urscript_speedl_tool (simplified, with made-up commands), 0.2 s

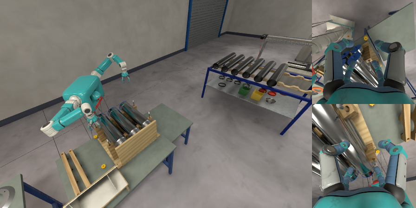R -579 868 775, -1 100 5, -87 -4 49, 85, tips 0 -49 123, 50 0 123, 0 49 123, -49 0 123. L -420 824 1480, 0 100 1, 54 -1 84, 66, tips 0 40 123, 39 0 123, 0 -40 123, -40 0 123. Base. Camera 1464, -3 64 77, 100 4 0

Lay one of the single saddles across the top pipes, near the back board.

right: speedl(in_tool([0.145, 0.114, 0.030, 0.03, -0.04, 0.53]), a=5)
right: rq_move(82)
right: set_thumb([0.000, 0.000, 0.000])
right: set_index([0.000, 0.000, 0.000])
right: set_middle([0.000, 0.000, 0.000])
right: set_ring([0.000, 0.000, 0.000])
left: speedl(in_tool([0.000, 0.000, 0.000, 0.00, 0.00, 0.00]), a=5)
left: rq_move(122)
left: set_thumb([0.000, 0.000, 0.000])
left: set_index([0.000, 0.000, 0.000])
left: set_middle([0.000, 0.000, 0.000])
left: set_ring([0.000, 0.000, 0.000])
set_base([0.000, 0.000, 0.00])
